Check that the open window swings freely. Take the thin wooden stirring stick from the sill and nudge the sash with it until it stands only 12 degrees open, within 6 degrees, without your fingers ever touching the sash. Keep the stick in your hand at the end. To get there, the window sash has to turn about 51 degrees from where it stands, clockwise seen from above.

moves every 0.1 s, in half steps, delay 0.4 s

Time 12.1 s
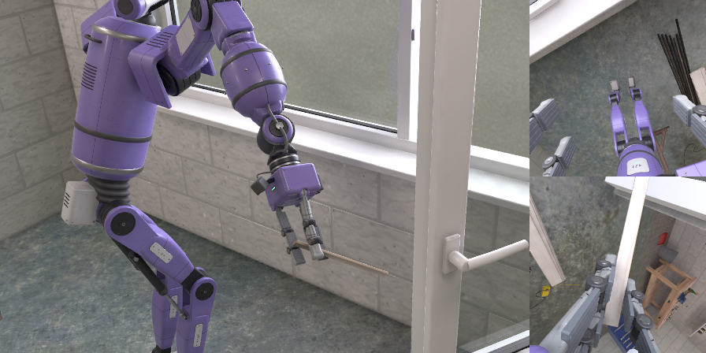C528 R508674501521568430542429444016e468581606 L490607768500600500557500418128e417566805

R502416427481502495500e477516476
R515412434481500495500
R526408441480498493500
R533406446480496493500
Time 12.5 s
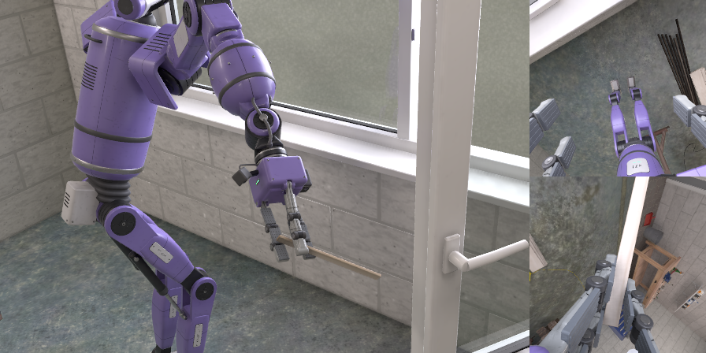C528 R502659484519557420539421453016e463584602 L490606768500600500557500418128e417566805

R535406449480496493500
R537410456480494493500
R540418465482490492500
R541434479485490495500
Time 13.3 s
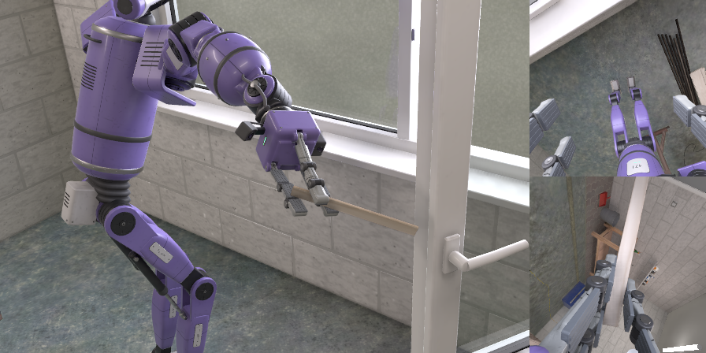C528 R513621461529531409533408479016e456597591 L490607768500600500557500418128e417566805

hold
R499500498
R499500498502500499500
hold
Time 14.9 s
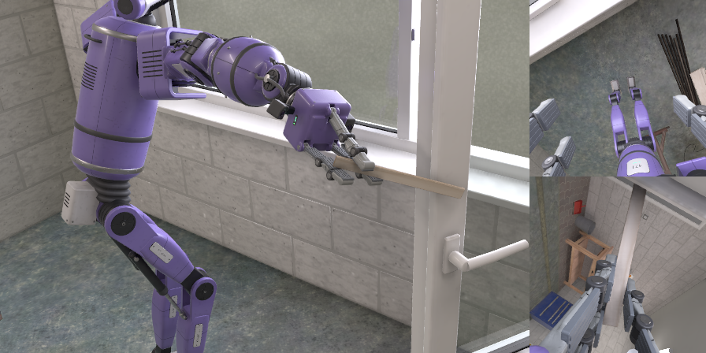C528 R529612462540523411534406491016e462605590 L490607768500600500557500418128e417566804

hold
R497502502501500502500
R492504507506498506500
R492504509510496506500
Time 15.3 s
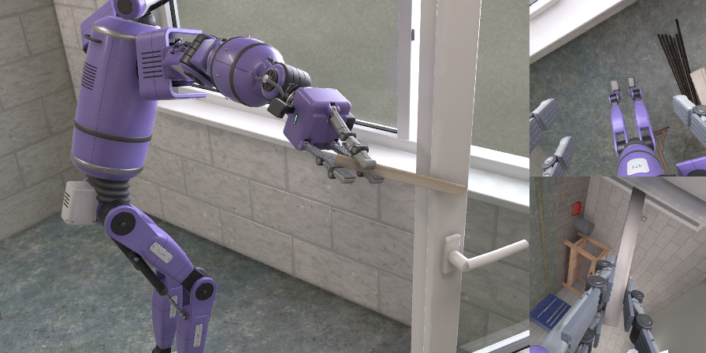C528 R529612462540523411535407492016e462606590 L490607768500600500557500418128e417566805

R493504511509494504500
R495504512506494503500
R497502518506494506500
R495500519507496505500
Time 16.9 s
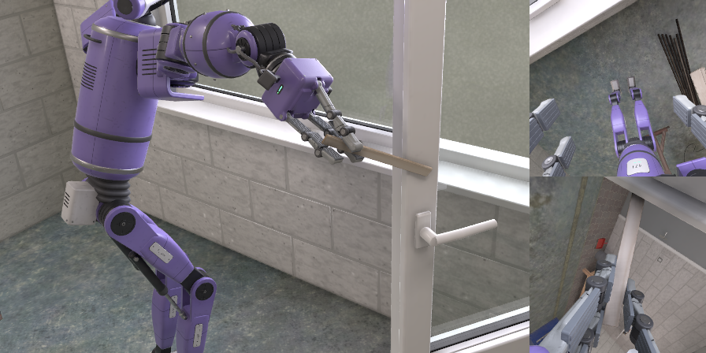C528 R524609478551551431555419480016e449597590 L490607768500600500557500418128e417566804

R497500555514488513500
R496500553514488513500e494478510
R499504551514488513500
R502504552514486513500
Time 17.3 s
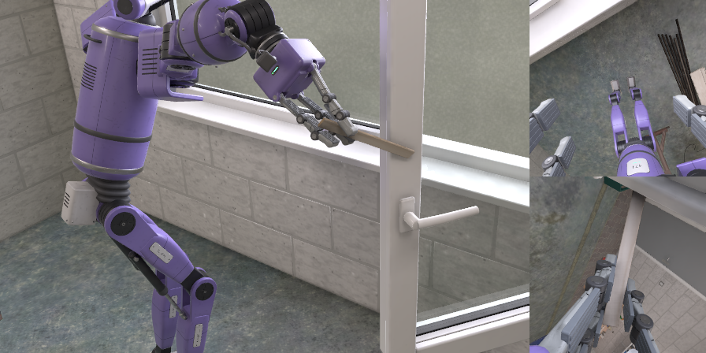C528 R524606487554563444565427480015e450595591 L490607768500600500557500418128e417566804

R505502553514486513500
R506502554514486513500
R506502554513486511500
R506504554513488511500
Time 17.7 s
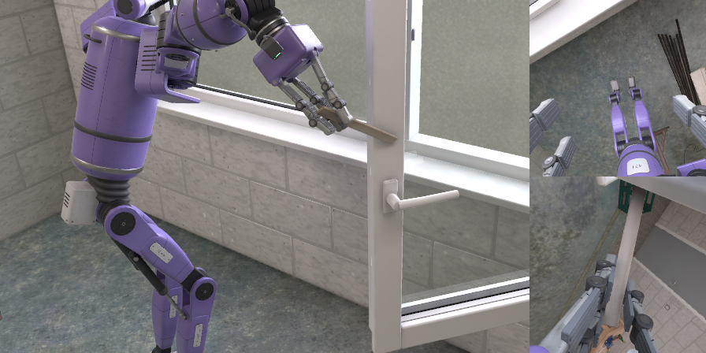C528 R523606499552573456574436479015e449590593 L490607768500600500557500418128e417566804

R509506555513488511500
R511506556513488511500
R511508556515488510500
R511508556515488510500
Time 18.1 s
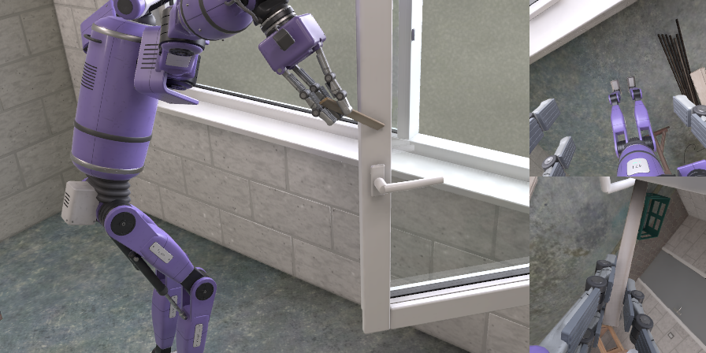C528 R525607511549582470581445482015e451588594 L490607768500600500557500418128e417566804

R512508557512488509500
R512510557512488509500e501488509
R512510557512488509500
R515510558512490509500
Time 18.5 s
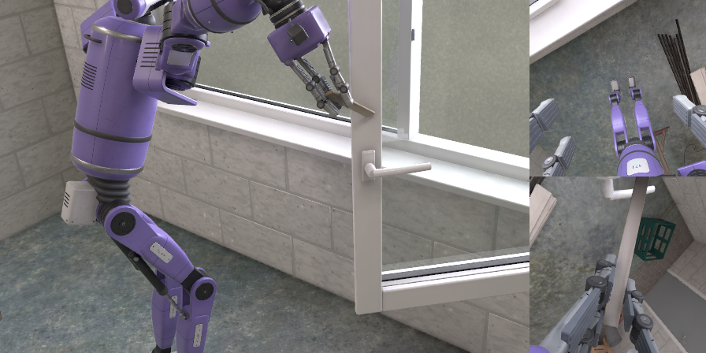C528 R527608524544588483587453484015e453587596 L490607768500600500557500418128e417566804

R515510558512490509500
R515510558511490507500
R515510558511490507500
R515510558511490507500
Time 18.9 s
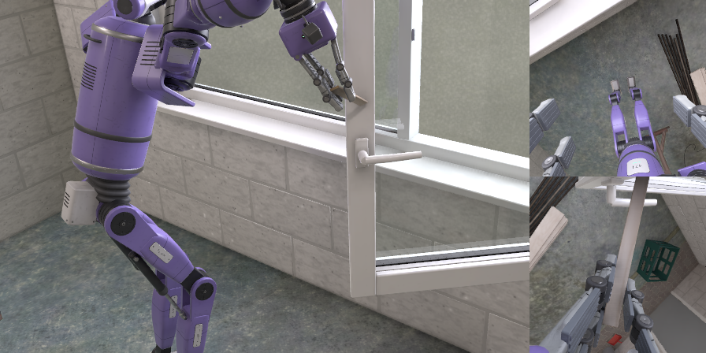C528 R530610536538592494591461488015e453585597 L490606768500600500557500418128e417566804

R516510560511490507500
R516510560508490507500
R515510558508492507500
R514508556510492506500e504492507
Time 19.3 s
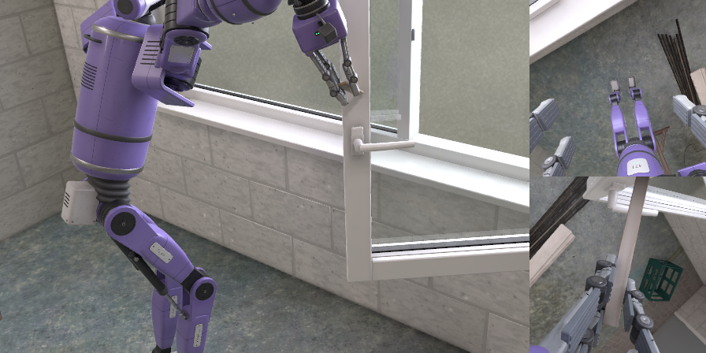C528 R534612550533594505594468492015e454584598 L490607768500600500557500418128e417566804

R517508557509492504500e504492507
R516510555507494505500e502498503
R514510556507494505500e502510496
R514508556507494505500e504514491
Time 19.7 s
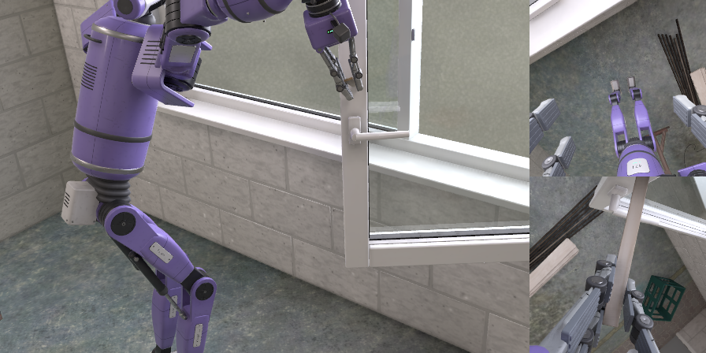C528 R537614563527595514596473497015e454583599 L490607768500600500557500418128e417566804

R516508555506494503500e506508494
R515506554506494503500
R515508554506496503500
R515506554506496503500
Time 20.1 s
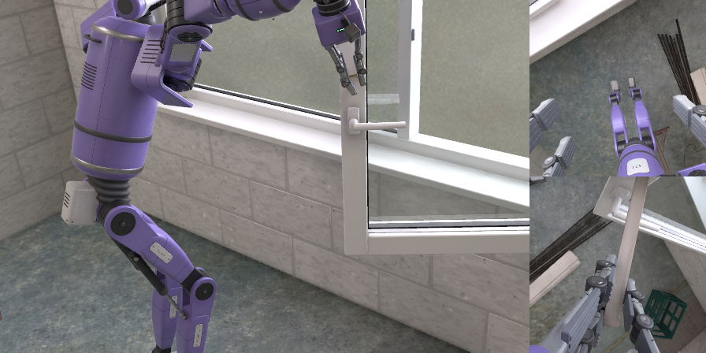C528 R541617576523595520597477500015e455584598 L490607768500600500557500418128e417566804

R515506554506496503500
R514508552506496503500
R514508552505496501500
R514506552505498501500
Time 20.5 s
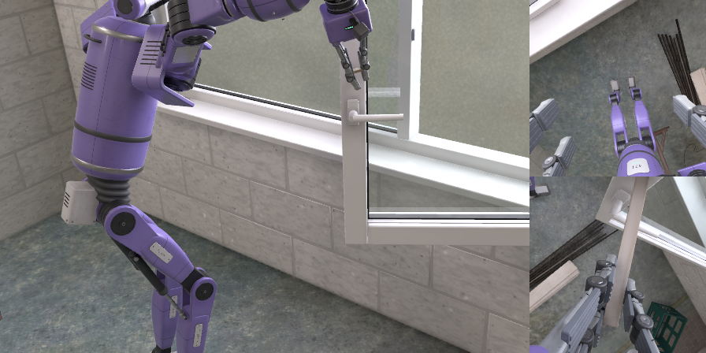C528 R544618588519595525598480503015e456585598 L490607768500600500557500418128e417566804

R513504550505498501500e510510497
R513504550505498501500e510516494
R515506549504498500500
R515506549504498500500
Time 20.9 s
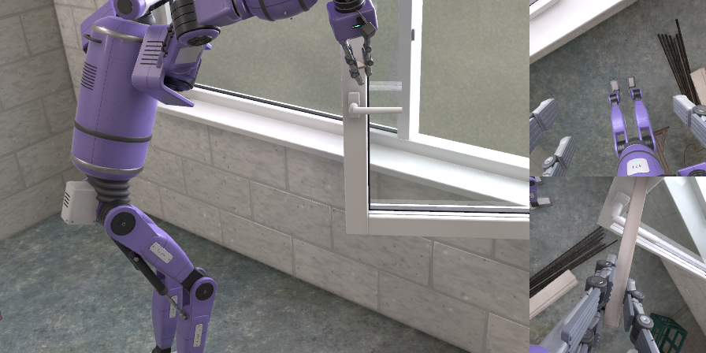C528 R547620599516594529598481505015e458585599 L490607768500600500557500418128e417566804

R514506548505498501500
R514506548505498501500
R514504548504498500500
R513504546504500500500
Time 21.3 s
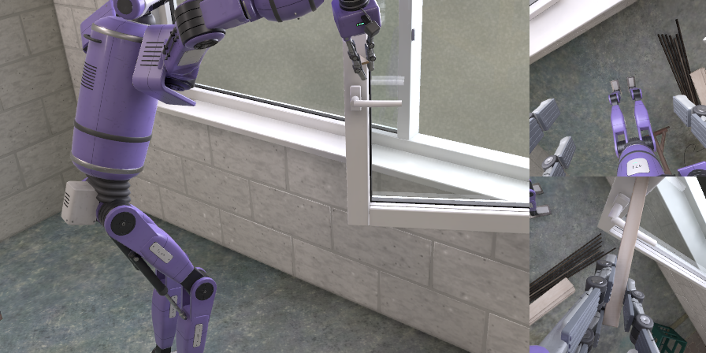C528 R551621611515593533598482506015e461587598 L490607768500600500557500418128e417566804

R513506543504500500500
R513506543
R513504543504500500500
R513504543
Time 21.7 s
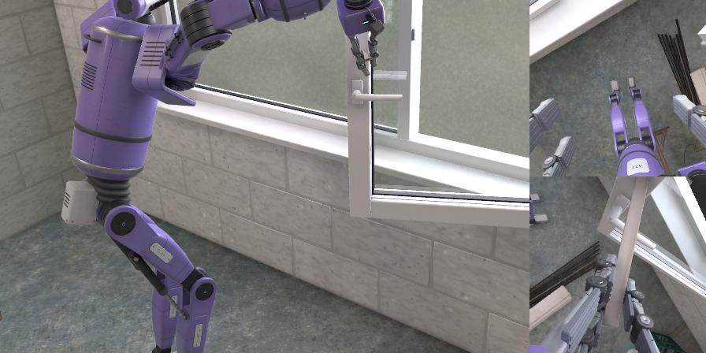C528 R554622621514592536598482506015e464588599 L490607768500600500557500418128e417566804

R513506543504498500500
R512504541504500500500
R514504540504500500500
R513506539503500498500
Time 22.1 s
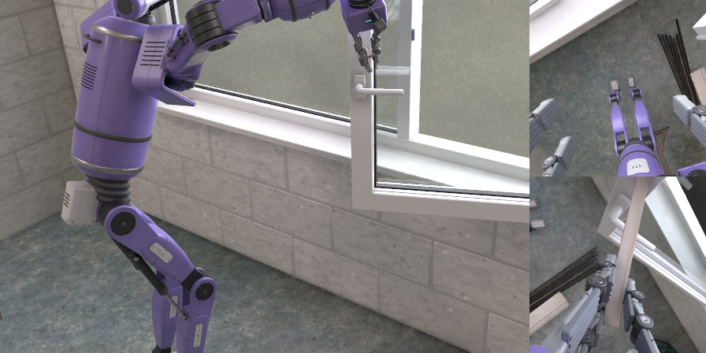C528 R557623631515591539598482505015e467590599 L490607768500600500557500418128e417566804

R513504539503500498500
R513504539504500500500
R513504539504502500500
R514504536
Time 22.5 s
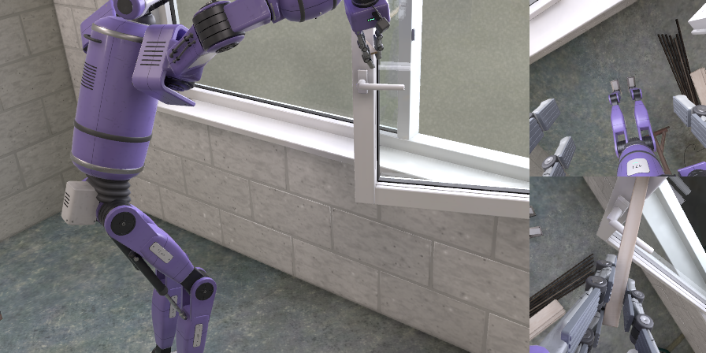C528 R560625640514590541598482505015e471591600 L490607768500600500557500418128e417566804

R514506536503500498500
R512504537
R511504535504500500500
R510504529504502500500
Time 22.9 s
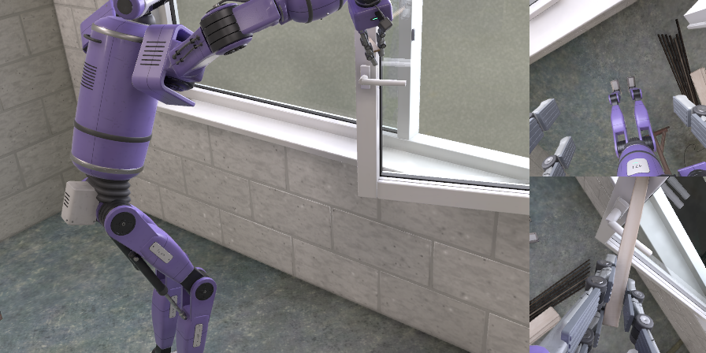C528 R563625649515589543598481504015e475593602 L490607768500600500557500418128e417566804

R509504523
R505502513
R503500505
hold
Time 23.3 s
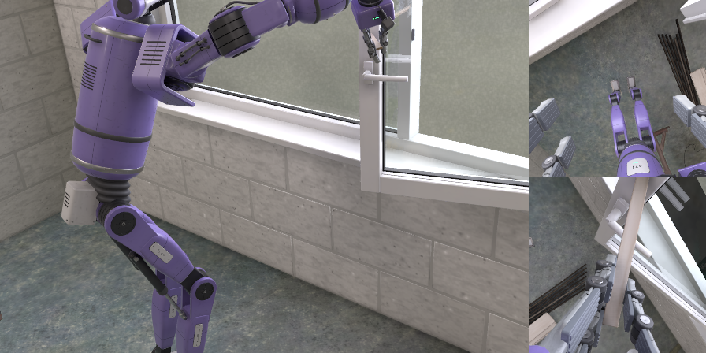C528 R565627657516588545598480503015e479595603 L490607768500600500557500418128e417566804

hold
hold
R496500486
R493500472
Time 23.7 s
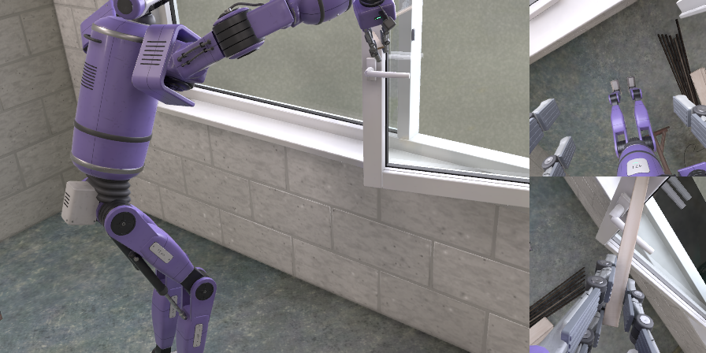C528 R566627659516587546598480503015e480596603 L490607768500600500557500418128e417566805

R486498452
R485498437
R483500431
R484502436
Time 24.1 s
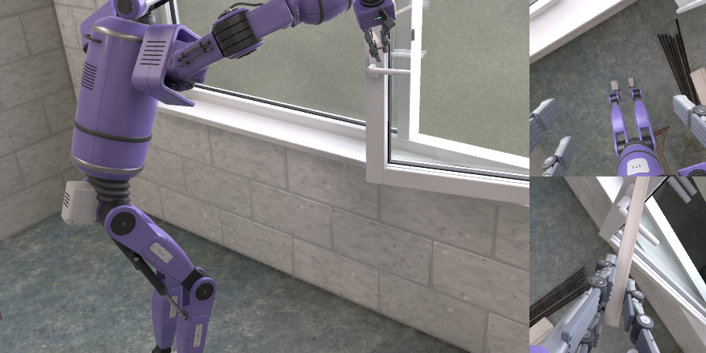C528 R566627657516587546598480503015e478595602 L490607768500600500557500418128e417566805

R487500450
R492500466
R495500484
R500500496
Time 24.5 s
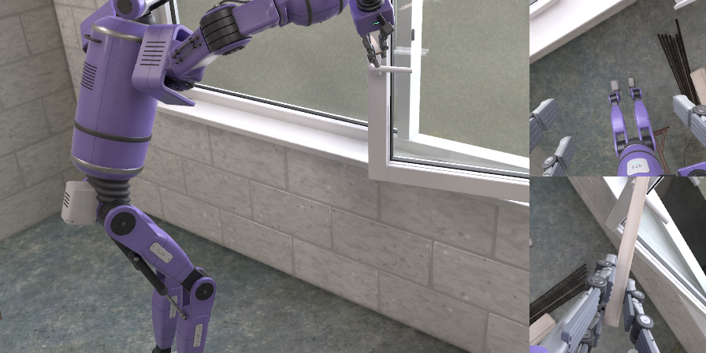C528 R562627644517587546598480503015e471592600 L490606768500600500557500418128e417566805

hold
hold
hold
hold
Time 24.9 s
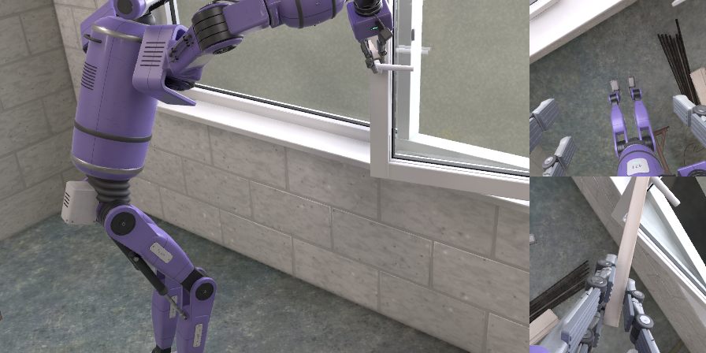C528 R561627637516587546598480503015e469591599 L490607768500600500557500418128e417566805

hold
hold
hold
hold
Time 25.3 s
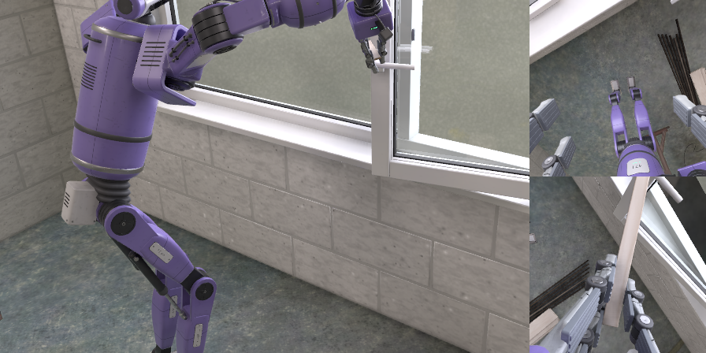C528 R561627637516587546598480503015e469591599 L490607768500600500557500418128e417566804

hold
hold
hold
hold
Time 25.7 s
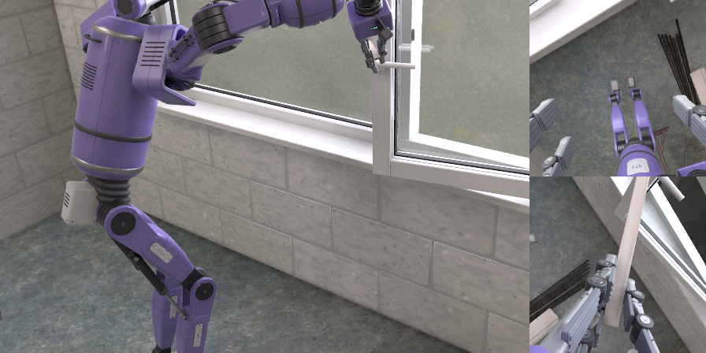C528 R561627637516587546598480503015e469591599 L490607768500600500557500418128e417566804

hold
hold
hold
hold
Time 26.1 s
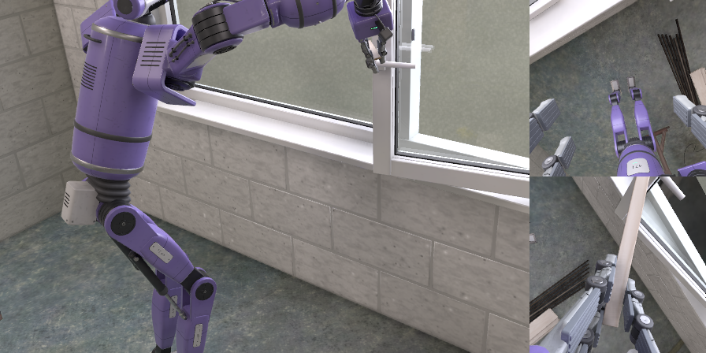C528 R561627637516587546598480503015e469591599 L490607768500600500557500418128e417566804

hold
hold
hold
hold
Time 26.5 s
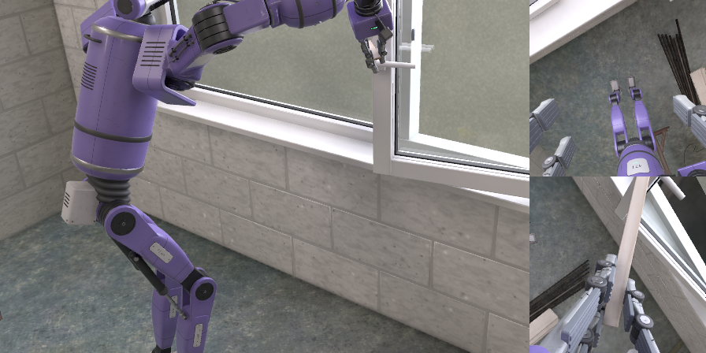C528 R561627637516587546598480503015e469591599 L490607768500600500557500418128e417566804

done
